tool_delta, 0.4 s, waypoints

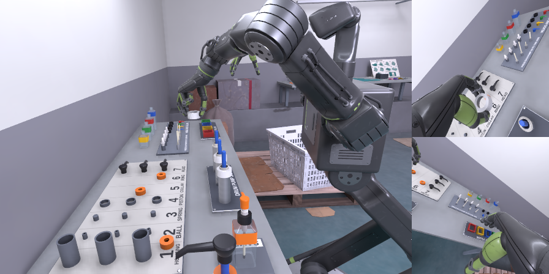R 180 79 1165, 0 100 0, -98 0 19, 96, tips 15 -12 123, 21 106 124, 4 106 125, -13 107 122, -28 104 102. L -49 179 814, 0 100 0, 92 0 -39, 37, tips 15 -20 124, 24 -72 125, 6 -72 125, -10 -43 56, -22 -42 51. Base. Camera 413, -1 31 95, 100 4 0

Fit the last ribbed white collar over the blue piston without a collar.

R500499500500500500500 L545562526499500499486t501489498i499506499m500505499r500501500l500500500 B500500499
